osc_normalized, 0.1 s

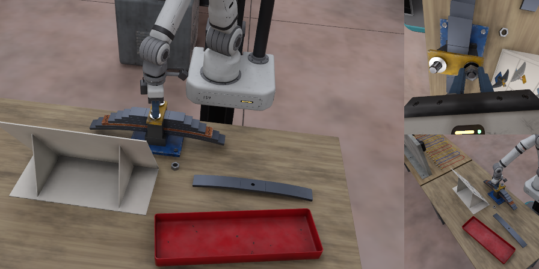R 448 -193 160, -1 -1 -100, 97 23 -1, 24. Base. Camera 1531 17 1059, -74 -4 -67, -10 99 6

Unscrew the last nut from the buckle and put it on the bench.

[0.000, 0.000, 0.000, 0.003, -0.002, 0.331, 1.00, 0.000, 0.000, 0.000]
